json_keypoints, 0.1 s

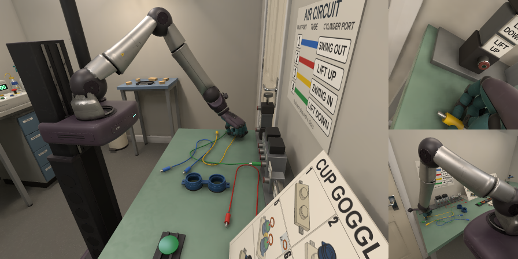R 558 261 -6, 1 2 -100, 96 -28 0, 1, tips 18 34 105, 19 58 106, 7 44 73, -10 40 65, -21 39 59. Base. Camera 585 -603 454, -23 87 -43, 97 22 -7
{"arm": {"points": [557.2, 258.6, 114.3, 548.1, 264.0, -5.7, 568.4, 258.1, -5.6], "thumb": [17.7, 34.4, 105.3], "index": [18.9, 57.5, 106.2], "middle": [6.5, 43.6, 72.8], "ring": [-9.8, 40.2, 64.8], "little": [-21.2, 39.2, 58.8]}, "base": [0.0, 0.0, 0.000]}

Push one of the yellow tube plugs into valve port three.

{"arm": {"points": [556.5, 259.1, 118.5, 547.4, 264.4, -1.5, 567.1, 258.4, -1.5], "thumb": [19.2, 48.3, 97.9], "index": [21.4, 44.5, 99.8], "middle": [6.5, 43.6, 69.8], "ring": [-9.8, 40.0, 62.0], "little": [-20.2, 39.2, 55.8]}}
